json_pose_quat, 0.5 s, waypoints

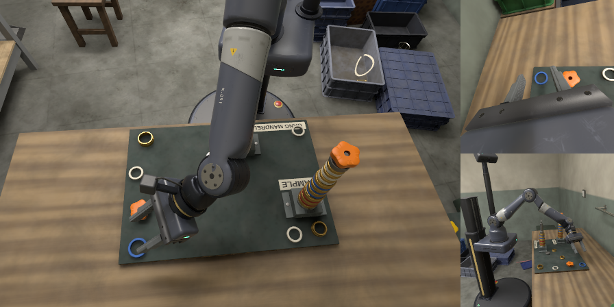R 726 -141 108, 41 -65 -64, -84 -54 0, 54. Base. Camera 820 31 674, -47 -5 -88, -18 98 4
{"arm": {"position": [0.726, -0.141, 0.108], "rotation": [0.206, 0.793, -0.436, 0.372], "gripper": 0.054}, "base": [0.000, 0.000, 0.000]}

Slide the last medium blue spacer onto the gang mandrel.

{"arm": {"position": [0.743, -0.163, 0.066], "rotation": [0.207, 0.793, -0.436, 0.372]}}
